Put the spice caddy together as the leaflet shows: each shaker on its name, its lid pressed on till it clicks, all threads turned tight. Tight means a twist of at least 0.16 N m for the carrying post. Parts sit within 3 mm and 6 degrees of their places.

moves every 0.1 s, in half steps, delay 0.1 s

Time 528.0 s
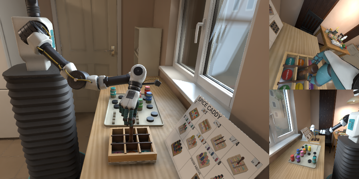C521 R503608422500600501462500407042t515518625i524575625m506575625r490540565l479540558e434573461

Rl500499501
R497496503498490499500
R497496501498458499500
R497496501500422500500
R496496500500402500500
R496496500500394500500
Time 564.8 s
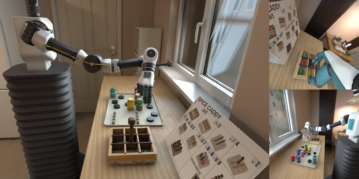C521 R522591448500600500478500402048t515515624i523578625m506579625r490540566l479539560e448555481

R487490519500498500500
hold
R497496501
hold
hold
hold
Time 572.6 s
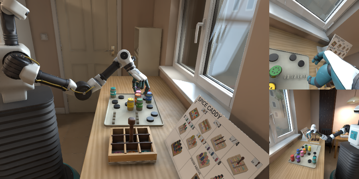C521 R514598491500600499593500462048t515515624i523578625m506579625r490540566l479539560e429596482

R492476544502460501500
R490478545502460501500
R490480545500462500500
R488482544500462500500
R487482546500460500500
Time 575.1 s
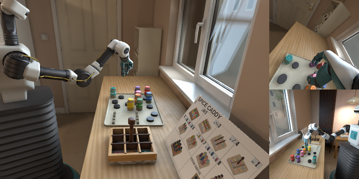C521 R485592556500600499515500599048t515515624i523578625m506579625r490540566l479539560e423584503

R444538547502462501500
R443544545502462501500
R440554542500460500500
R440564535500462500500
R443574526500462500500
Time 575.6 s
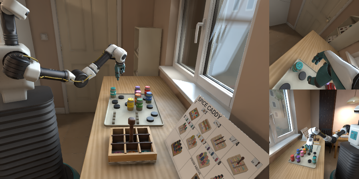C521 R472604566500600500483500599048t515515624i523578625m506579625r490540566l479539560e417587507

R452578514500466500500
R470564506500476500500
R487542501500488500500
R496518500
hold
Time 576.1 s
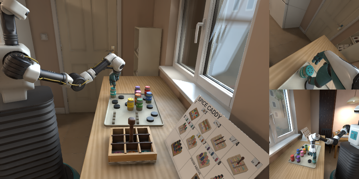C521 R464620569500600500462500593048t515515624i523578625m506579625r490540566l479539560e412593508

hold
R496506499
R496514499
R496516499
R498512499t500505500i500495500m500495500
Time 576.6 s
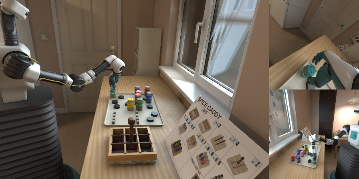C521 R464623569500600500463500593048t515515624i523578625m506579625r490540566l479539560e411594508

R498510499
R496506500t500502500i500499500m500499500
R496502500t500506500i500498500m500498500r500500499l500500499
Rt500501500i500499500m500499500r499500500l500499500
Rt500504499i500496499m500496499r500500499l500500499
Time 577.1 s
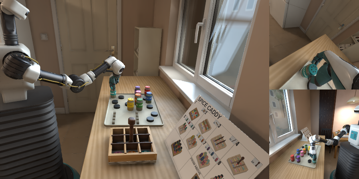C521 R464625569500600500463500593038t515521624i523574625m506574625r490540565l479539559e411596507

Rt500507499i500495499m500495499r500500497l501500497
Rt500509499
Ri500496500m500496499r500500497
Rt501510499i500495500m500494499r500500497l501500498
R497492501t501510498i499494499l500500498
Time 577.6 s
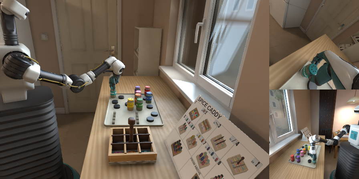C521 R464625569500600500463500593033t515523624i524571625m507572625r490540562l479539556e411596507

R497482501i499494499m499493499r500500497l500500498
R497472501t501511498r500501497l500500498
R497464501l500501498
R497468501
Rr500501498l500501498
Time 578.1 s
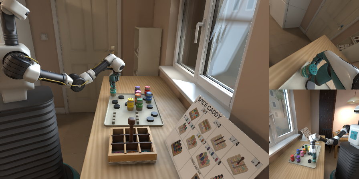C521 R464620569500600500463500593033t516523624i523570625m506571626r490541558l479540553e412594508

hold
hold
R496496499r499502499l500501499
R496492499
R502474494502506501500
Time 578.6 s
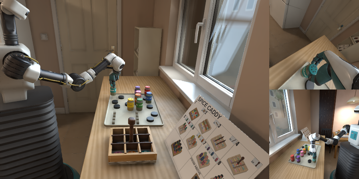C521 R464619568500600500463500593033t516523624i523570625m506571626r490542556l478541551e412593508

R510454485502512501500
R529442455502520501500
R544444429502526501500
R551456410502528501500
R550466401502530501500
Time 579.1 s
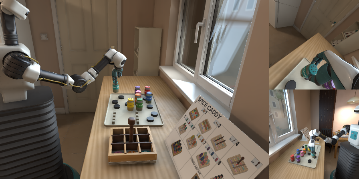C521 R473607555500600502480498598033t516523624i523570625m506571626r490543556l478542551e418595501

R548474400502530501500
R547476398502530501500t500511498m501494498
R543480396502530501500
R540482393503530499500
R537486394503528499500
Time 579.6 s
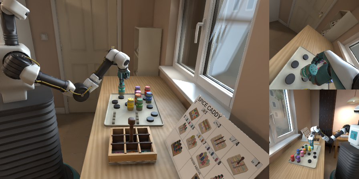C521 R484603531500600504505496600033t515523624i523570625m507571626r490543556l478542551e425601486

R537486394502528501500
R537486394502528501500
R535488394500526500500
R534488393500524500500
R532488392500524500500
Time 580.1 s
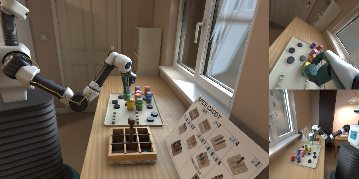C521 R494600503502600505529494595033t515523624i523570625m507571625r490543556l478542551e431604460

R532490390500522500500
R531492390500520500500
R531490390498518499500
R529490389498518499500
R528492391498516499500
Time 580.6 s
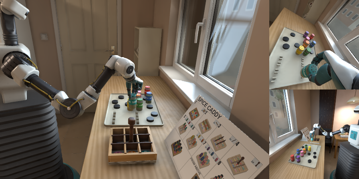C521 R503599474502600505546495588033t515523624i523570625m507571625r490543556l478542551e432599433

R526494390498514499500
R525494392497514501500
R526494390497512501500
R526496390497510501500
R524496389498510499500
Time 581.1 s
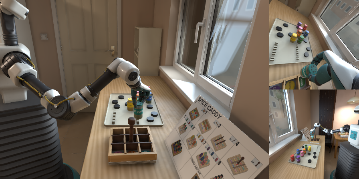C521 R511598445502600503557496582033t515523624i523570625m507571625r490543556l478542551e429589413

R522498389498508499500
R522500389497508501500
R522508391497508503500
R521514399496506500500
R513524426496504500500
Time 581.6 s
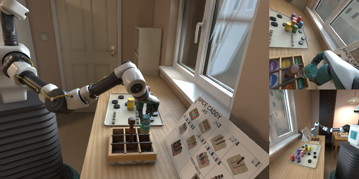C521 R518600415501600502563498578033t515523624i523570625m507571625r490543556l478542551e430579409

R505530457497504501500
R498528482
R495520496
R495514502
R494512504
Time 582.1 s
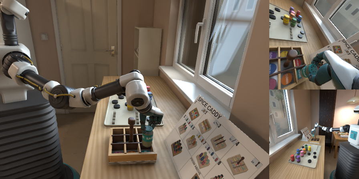C521 R520608406500600501565500576033t515523624i523570625m507571625r490543556l478542551e433576412

R494510504498500499500
R493506502
R495500502
R496498500
R495498502
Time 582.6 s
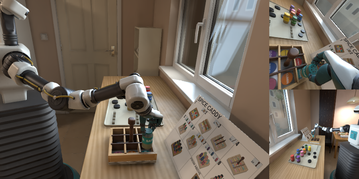C521 R520611406500600500565500576033t515523624i523570625m507571625r490543556l478542551e432577412

hold
hold
hold
hold
Rt501512497m499494498
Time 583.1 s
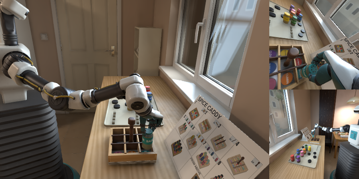C521 R520611407500600500565500576033t515523624i523570625m507571625r490543556l478542551e433577412

R491494501
hold
R493496502
hold
hold
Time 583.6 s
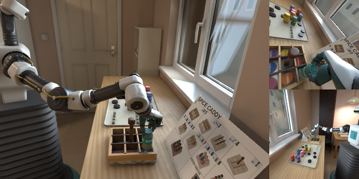C521 R520611406500600500565500576032t515523624i523570625m506571625r490543556l478542551e432578411

hold
R493502506501500498500
R492510510
R490522509
R494532504
R495534502
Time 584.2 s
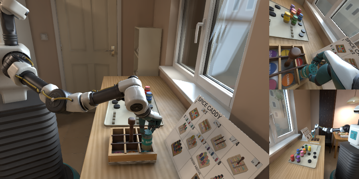C521 R520614408501600500565500576032t515523624i523570625m506571625r490543556l478542551e430580410

R495532502
R493522502499500497500
R495512502
R496504500
R495500502t501509498i500496499m500495498
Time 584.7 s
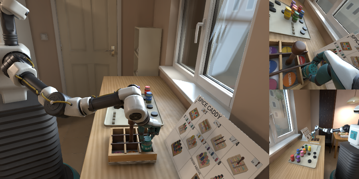C521 R520622408502600500565499576032t515523624i523570625m506571625r490543556l478542551e429583409

R495500502t500503500i500499500m500498500
R495502502t500499500i500501500m500501500
Rt500497500i500503500m500503500
Rt500495500i500505500m500505500
Rt500495500i500505500m500505500r500498504l500499504
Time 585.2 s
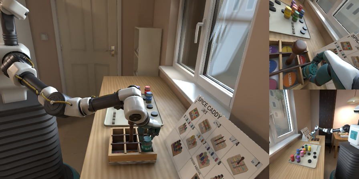C521 R520623408502600500565499576036t515521624i524571625m506572625r490543556l478542551e429583409

Rt500497500r500499504l500499503
Ri500502500r500498507l501498505
R495482502500500500500r500500504l500500503
R495464502r500500503l500500503
R496448522t500498500i500502500m500502500r500500502l500500503
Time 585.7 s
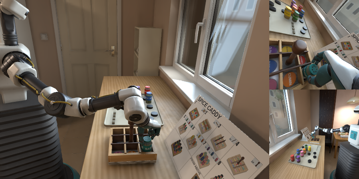C521 R520623408501600500565499576045t515516624i524577625m506577625r490541562l478540556e429583409

R497444552r500500502l501500502
R500450581500498500500r500500502
R499458600l501500501
R500466609r500499501
R498472613l500499501
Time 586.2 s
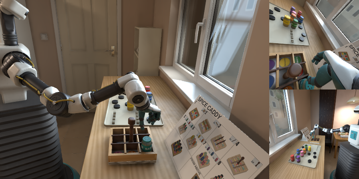C521 R520611423502600500564499577049t515515624i524578625m506579625r490541565l479540559e430585412

R497478612502498501500
R494482613
R494486613
R492490612
R490494614500498500500
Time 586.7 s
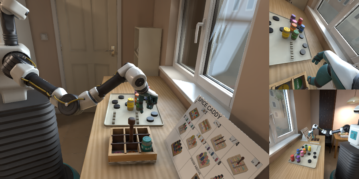C521 R520606452501600500563499577049t515515624i524578625m506579625r490540566l478539560e434591428

R490496614
R488498613500498500500
R486504612
R486506612
R486510612500498500500
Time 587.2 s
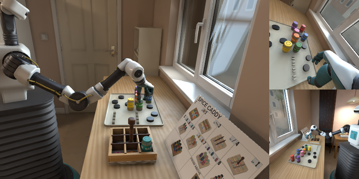C521 R518606481501600500562499578049t515515624i524578625m506579625r490540566l478539560e436596451

R486514612
R485520610
R487526604
R491532593500498500500
R494538568
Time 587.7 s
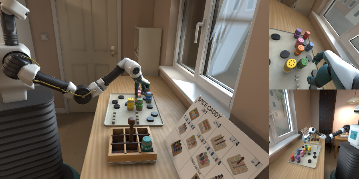C521 R515612510500600500562500579049t515515624i524578625m506579625r490540566l478539560e432597473

R496538533
R496528509
hold
R496500500
hold
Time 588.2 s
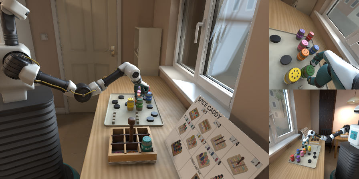C521 R515620519500600500561500579049t515515624i524578625m506579625r490540566l478539560e430598478

hold
hold
R498496499
R501496498
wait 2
R497496501
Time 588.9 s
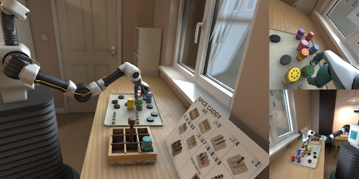C521 R515620519500600500561500579049t515515624i524578625m506579625r490540566l478539560e430598478

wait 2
R497506501
R497514501498502499500
R496518500
R496514500t500505500i500495500m500495500
R496510500
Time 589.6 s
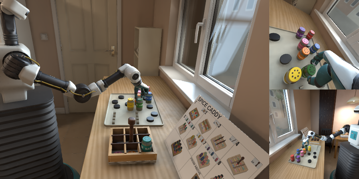C521 R515623519500600500562500579049t515515624i524578625m506579625r490540566l478539560e429599478

R497506501t500505500m500495500
R497502501t500504500
Rt500501500
Rt500503500i500498500m500498500
Rt500507499i500496500m500496499r500500497l501500497
Rt501510498i499495499m500495498
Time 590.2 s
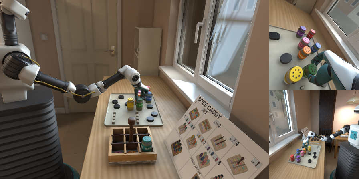C521 R515625519500600500562500579036t515521624i524572625m506572625r490540566l478539559e429600478

Rr500500497
Rt501510498i499494499m500494499r500500497l501501497
R497490501t500510498
R497482501i500494499r500500497
R497470501r500501497l500500498
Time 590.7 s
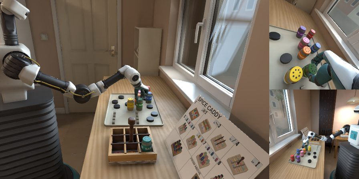C521 R515625519500600500562500579033t515523624i523571625m506571625r490540561l479540555e429600478

R496464500
R496468500r500501497l500500498
R498480499
hold
Rt501510498r500501499l500501499
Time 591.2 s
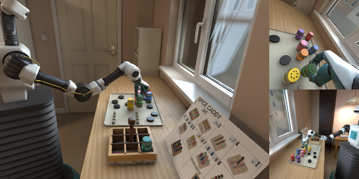C521 R515619519500600500562500579033t515523624i524571625m506571625r490541557l479540552e430597479

hold
R496492499
R497478490r499501499l500501499
R499460474
R503448446
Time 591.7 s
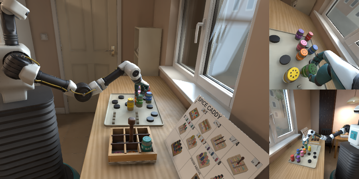C521 R516617517500600500562500579033t515523624i524571625m506571625r490542556l478542551e430597478

R504446420499502502500
R504452403
R504458399
R502464396
R502468396500502500500
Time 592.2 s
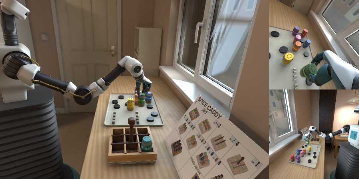C521 R517606495500600499563501578033t515523624i524571625m506571625r490542556l478542550e435595465

R503472394
R501474394
R499476393500502500500
R499480393
R498482392
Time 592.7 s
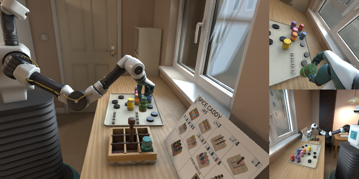C521 R518600467500600499564501577033t515523624i524571625m506571625r490542556l478542550e437593443

R496488396
R495500398
R493512410500502500500
R493524440
R495532468
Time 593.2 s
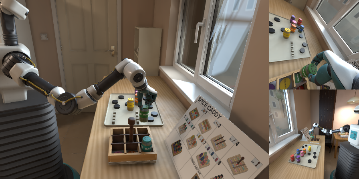C521 R518601441500600500565501576033t515523624i524571625m506571625r490542556l478542550e434588422

R496530492
R496524499
R495516502
R496512500
R497508501
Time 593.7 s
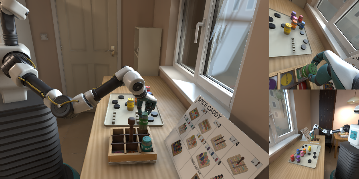C521 R518609439500600499565501576033t515523624i524571625m506571625r490542556l478542550e430590417

R497506501
R496502500
R496500500
hold
hold
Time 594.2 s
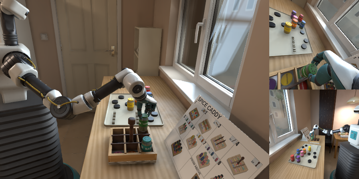C521 R518611439500600499565501576033t515523624i524571625m506571625r490542556l478542550e430591417

hold
R495504502500500496500
R492512504500500494500
R491524501
R494532500
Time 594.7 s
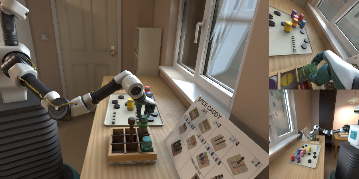C521 R517613439502600499564499576033t515523624i524571625m506571625r490542556l478542550e428592415

R497534501
R497532503
R497522501
R496514500
R496504500499500497500
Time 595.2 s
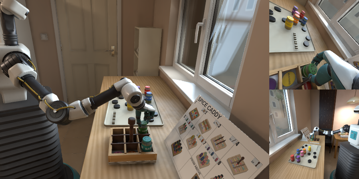C521 R517622439502600500564499576033t515523624i524571625m506571625r490542556l478542550e426595414

R496500500t502508499i499496500m500496499
R497500501500500500500t501503500i500499500m500498500
R497502501t500499500i500501500m500501500
Rt500497500i500503500m500503500
Rt500496500i500505500m500505500
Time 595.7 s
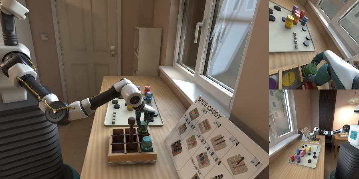C521 R517623439503600499564499576036t515521624i524572625m506572626r490542556l478542550e425596414

hold
Rm500503500r500499502l500499502
Rr500499503l500499503
R496484500t500499500r500498507l501498506
R495466502l501499503
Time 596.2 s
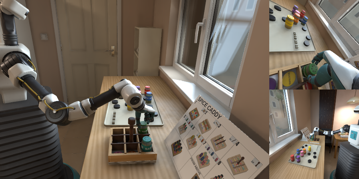C521 R517623439503600499564499576044t515518624i524576625m506577626r490541558l478541553e425596414

R488456515t500497500i500502500m500502500
R476460536r500500502l500500502
R468472550i500502500r500500502
R468486550
R477496538r500500502l500500502
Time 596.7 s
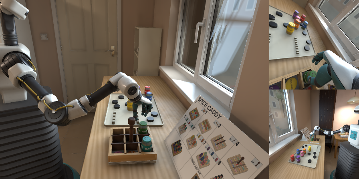C521 R513615447503600499564499576048t515515624i524578625m506579626r490540564l478540557e425596413

R489498519
Rl501500501
hold
Rl501499501
hold
B504505497
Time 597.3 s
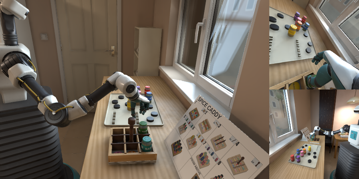C521 R511615450503600499564499576049t515515624i524578625m506579626r490540566l479539559e424598414

B510513492
B517522486
B524531481
B530539476
B535545472
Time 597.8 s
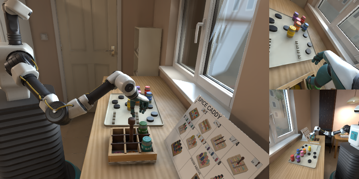C521 R511615454503600500567498574049t515515624i524578625m506579626r490540566l479539560e423598422

B539548470
B541551468
B541551468
B541550468
B538547471
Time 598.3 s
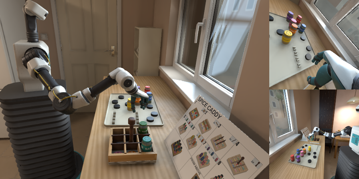C521 R512615467503600499575499566049t515515624i524578625m506579626r490540566l479539560e421598445

B534544473
B529536477
B523529481
B516521487
B509512493
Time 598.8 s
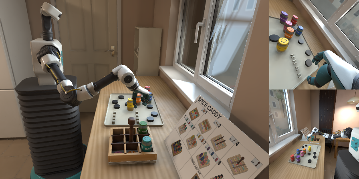C521 R515615478503600498581499558049t515515624i524578625m506579626r490540566l479539560e421597463

hold
hold
hold
hold
hold
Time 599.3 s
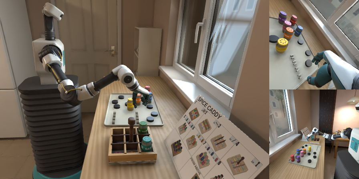C521 R514616478503600499582499557049t515515624i524578625m506579626r490540566l479539560e421597466

hold
hold
hold
R500494522
R505492549
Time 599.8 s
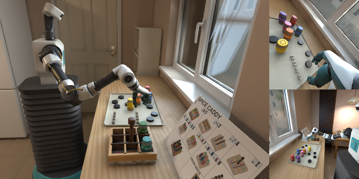C521 R515615479503600499582499557049t515515624i524578625m506579626r490540566l479539560e421598467

R511490579
R514488595499500502500
R514488606
R514488606
R516488606499500502500
